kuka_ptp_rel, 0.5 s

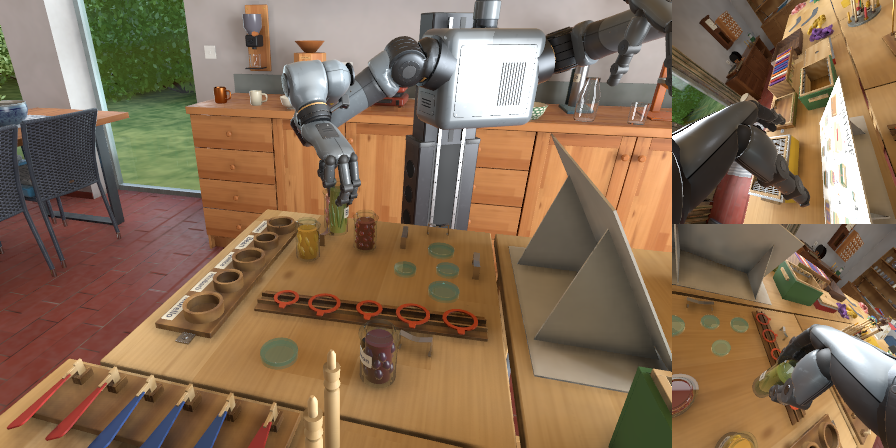R joints -23 50 40 127 73 -83 -11, 399 -482 175, 0 0 -100, 96 26 0, 32, tips 17 21 123, 26 70 125, 6 69 125, -13 42 57. L joints 102 41 -63 79 -108 89 -121, 589 -44 384, 0 0 -100, -100 0 0, 96, tips 17 13 122, 29 -106 123, 6 -107 125, -18 -107 121. Torso joints 660. Base. Camera 1136 -673 458, -88 22 -41, 25 97 0

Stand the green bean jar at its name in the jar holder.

R: PTP_REL {A1 -6.68, A2 -4.47, A3 16.81, A4 -6.48, A5 9.37, A6 -7.66, A7 -15.33}
R: GRIP(17.1)
L: PTP_REL {A1 -0.05, A2 0.05, A3 0.01, A4 0.00, A5 0.01, A6 -0.04, A7 -0.04}
